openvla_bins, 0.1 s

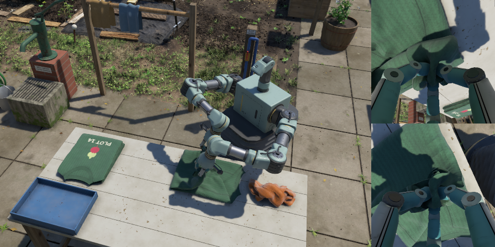R 118 146 1888, -24 67 71, 94 -1 33, 4, tips 0 -9 145, 8 5 144, -9 7 145. L 76 254 1773, -29 65 70, -26 65 -71, 5, tips 0 10 145, 9 -5 144, -10 -6 145. Base. Camera 1523, 1 -73 -68

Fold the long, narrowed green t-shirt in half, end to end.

135 135 131 128 127 130 64 128 128 128 128 128 128 128 128 128 135 135 131 129 128 130 59 128 128 128 128 128 128 128 128 128 128 128 128
